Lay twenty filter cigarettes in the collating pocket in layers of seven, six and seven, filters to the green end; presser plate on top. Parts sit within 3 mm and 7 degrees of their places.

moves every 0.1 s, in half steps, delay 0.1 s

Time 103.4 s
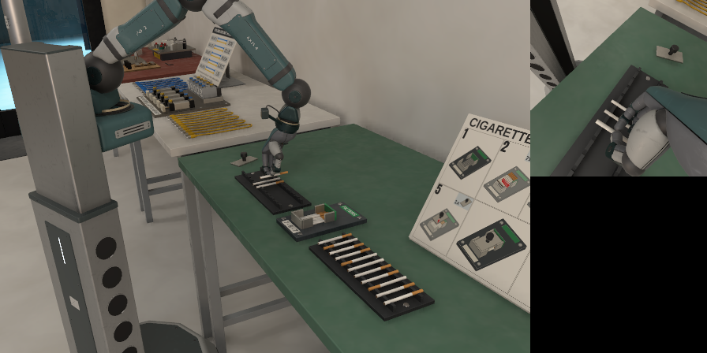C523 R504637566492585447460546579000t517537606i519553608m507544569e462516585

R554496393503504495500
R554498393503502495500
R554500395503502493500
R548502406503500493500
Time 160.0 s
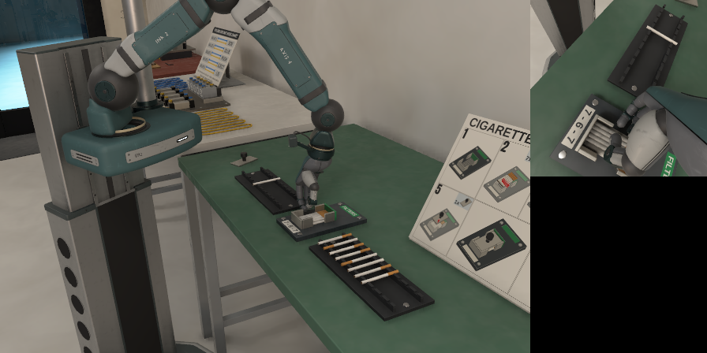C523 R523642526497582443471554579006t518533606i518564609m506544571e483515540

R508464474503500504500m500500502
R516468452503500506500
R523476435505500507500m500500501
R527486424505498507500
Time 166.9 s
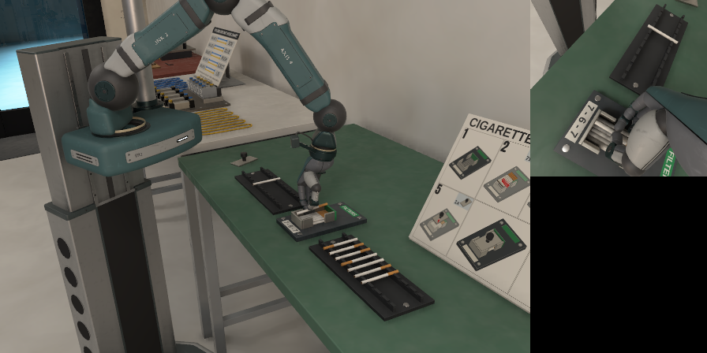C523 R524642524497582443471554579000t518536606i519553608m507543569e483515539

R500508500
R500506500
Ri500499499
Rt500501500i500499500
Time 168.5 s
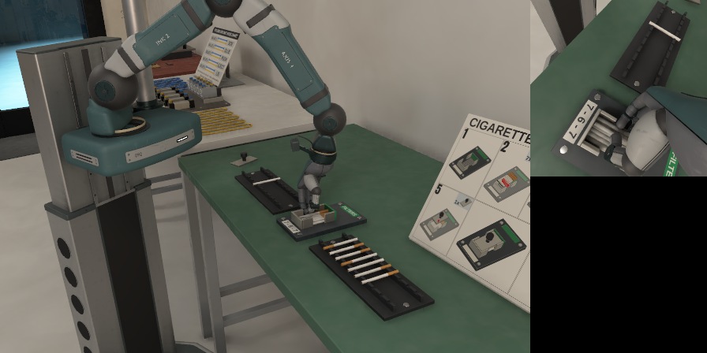C523 R524644524497582443471554579003t517534606i518561608m507543570e484516539

Rm500500503
R500498500
R500492500
R500486500
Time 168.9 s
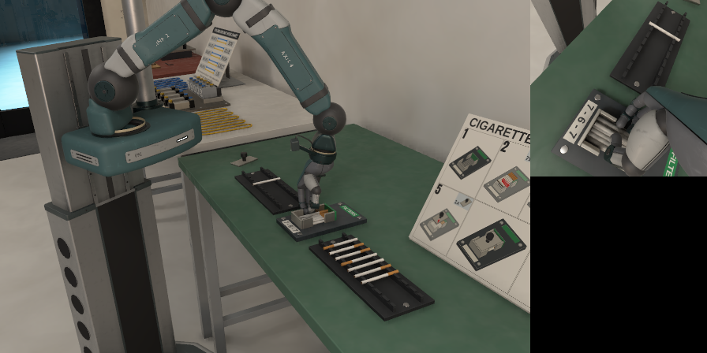C523 R524644524497582443471554579004t517533606i518561608m507543573e484516539

R498480500
R501472492
R507464481500500502500m500500501
R515464459503500506500
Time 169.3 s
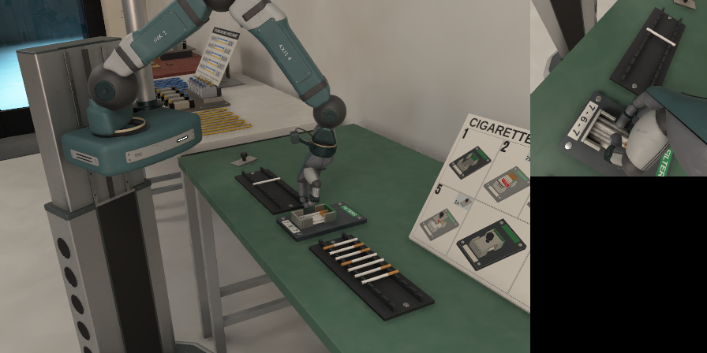C523 R525638523497582443471553579004t517533606i518561608m507543573e482513538

R525468435505500507500
R530478419505500507500
R531490413507500507500
R531502413508500509500
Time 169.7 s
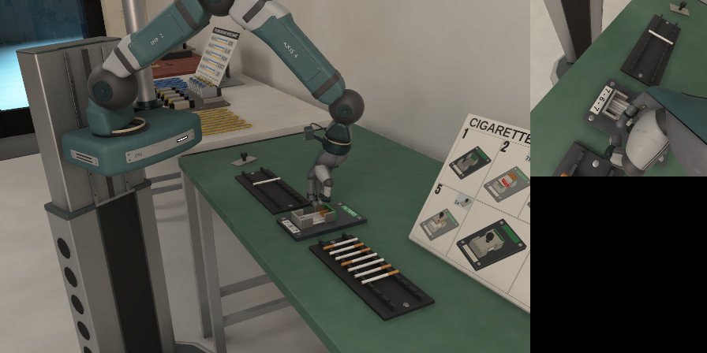C523 R530632505492585447468548582004t517533606i518561608m507543574e483517528

R532512417507498507500
R527524432507498505500
R516534454505498503500
R510532478
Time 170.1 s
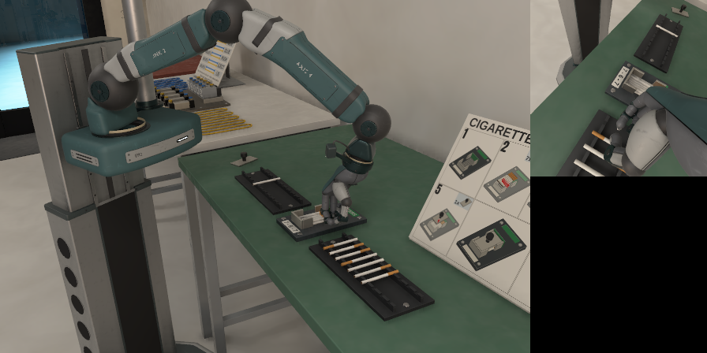C523 R535636491489587452465542584004t517533606i518561608m507543574e486528520

R505522495500500500500
R502512502
R500506502
R500502502
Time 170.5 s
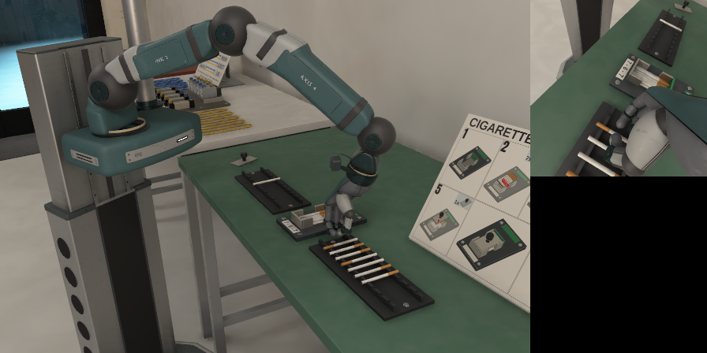C523 R536641489488587452464542584004t517533606i518561608m507543574e488534518

hold
hold
R500500500
hold
R500506500
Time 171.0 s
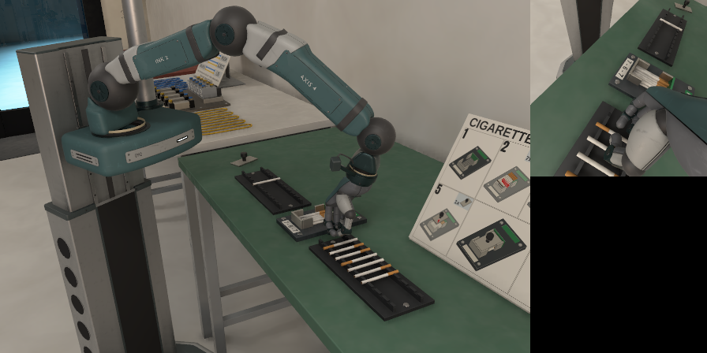C523 R536641489489587452464542584004t517533606i518561608m507543574e488534518

R500518500
R500524500
R500522500
R500514498
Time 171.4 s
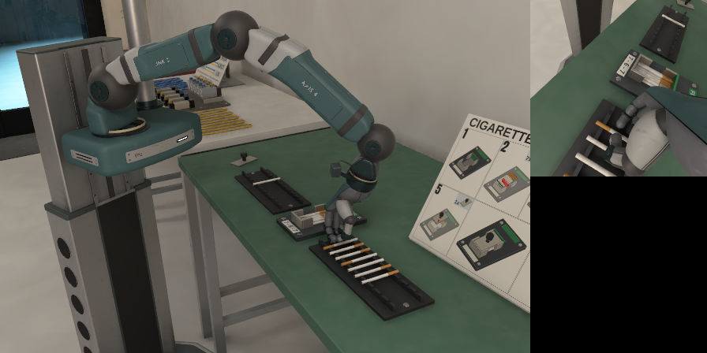C523 R536645489488587452464542584004t517533606i518561608m507543574e489536518

R500508498
R500506500
hold
hold
Rt500504500i500496500
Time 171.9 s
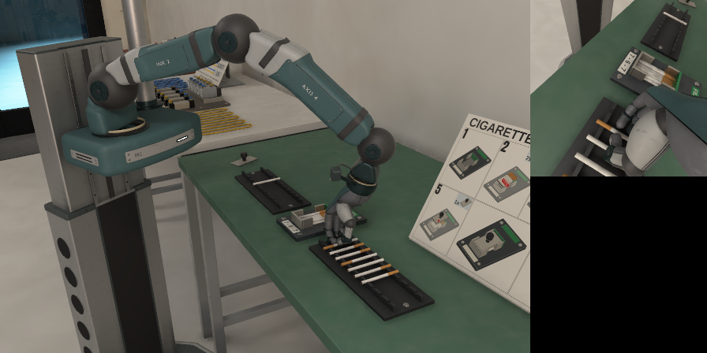C523 R536646489489587452464542584003t517533606i518560607m507543574e489538517

hold
Ri500496500
Rt500502500i500496500
Ri500496500
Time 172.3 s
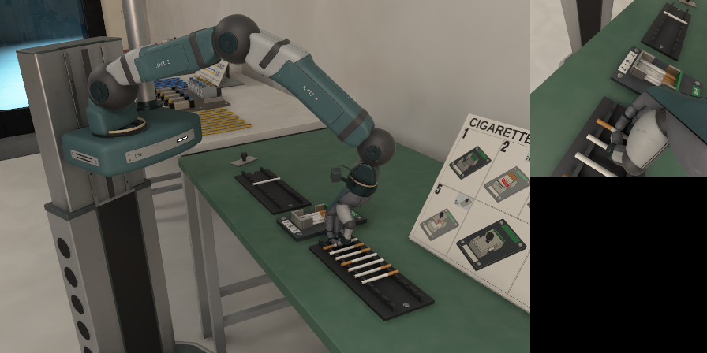C523 R536647489489587452464542584000t518537606i519556607m507543574e489538517

Rt500502500i500496500
Rt500498500i500499500
Rt500500499i500499499m500500498
R500498498m500500497
